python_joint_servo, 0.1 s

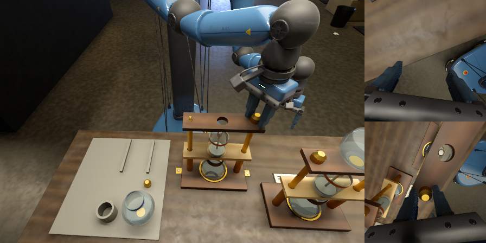R joints -26 70 40 0 -110 -89, 677 77 295, 0 0 -100, -91 -42 0, 33. L joints 11 15 101 1 -111 124, 521 300 79, 9 0 -100, -71 -70 -6, 94. Torso joints 621. Base. Camera 983 -155 648, -67 9 -74, 15 99 -2
right.servo_j([-0.455, 1.220, 0.691, 0.003, -1.913, -1.551])
right.gripper.move(0.033)
left.servo_j([0.198, 0.256, 1.768, 0.021, -1.934, 2.157])
left.gripper.move(0.094)
torso.move(0.621)
base.move(0.000, 0.000, 0.000)

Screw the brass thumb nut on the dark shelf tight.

right.servo_j([-0.455, 1.223, 0.683, 0.002, -1.909, -1.639])
right.gripper.move(0.014)
